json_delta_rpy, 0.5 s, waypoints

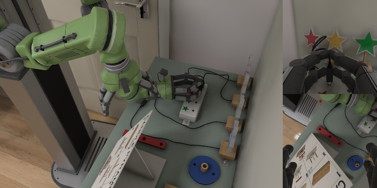R 351 -179 251, 3 16 -99, 84 53 12, 126, tips 18 -74 147, 18 74 147, -18 74 147, -18 -74 147. L 519 63 85, 97 26 4, 26 -97 0, 0, tips 19 2 147, 18 -7 147, -18 -11 146, -18 11 146. Base. Camera 545 -598 782, -24 62 -75, 96 28 -7

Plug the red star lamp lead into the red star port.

{"right": {"position": {"x": -0.5, "y": 0.1, "z": 0.2}}, "left": {"position": {"x": -0.4, "y": 0.0, "z": -6.4}, "rotation": {"roll": 0.0, "pitch": 0.1, "yaw": 0.0}, "thumb": {"thumb_x": -0.3, "thumb_y": -26.5, "thumb_z": -17.6}, "index": {"index_x": 0.0, "index_y": 38.3, "index_z": -27.0}, "middle": {"middle_x": 0.0, "middle_y": 35.5, "middle_z": -22.3}, "ring": {"ring_x": 0.0, "ring_y": -34.8, "ring_z": -22.4}}}
